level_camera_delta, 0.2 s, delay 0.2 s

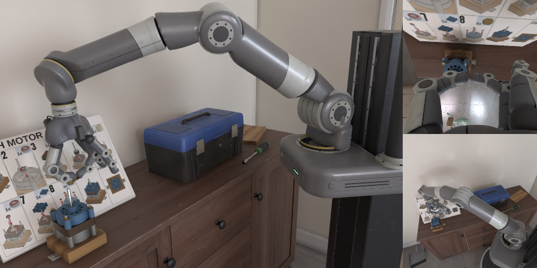R -343 385 836, 1 100 1, 64 -1 77, 3, tips 0 -15 158, 30 103 173, 0 11 160, -30 98 175. Base. Camera 555, -1 31 95, 100 3 0

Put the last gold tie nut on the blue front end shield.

R493529493499500501498t500505497i500505497m500492496r500500500 B500500500
